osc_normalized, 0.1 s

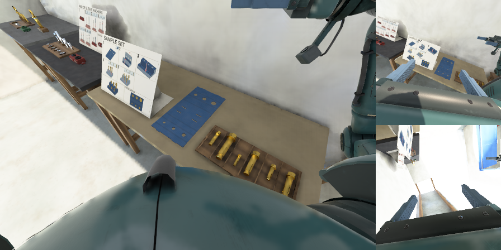R 405 -152 480, 46 89 -7, -88 46 7, 110. L 220 324 482, 83 -48 -29, -50 -87 0, 110. Base. Head -9 52. Camera 104 -11 523, 61 -9 -78, -15 -99 0

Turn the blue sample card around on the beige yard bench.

[0.003, 0.015, -0.002, 0.028, 0.045, 0.021, -1.00, 0.000, 0.000, 0.000, 0.000, 0.000, 0.000, -1.00, 0.000, 0.000, 0.000, 0.000, 0.000]
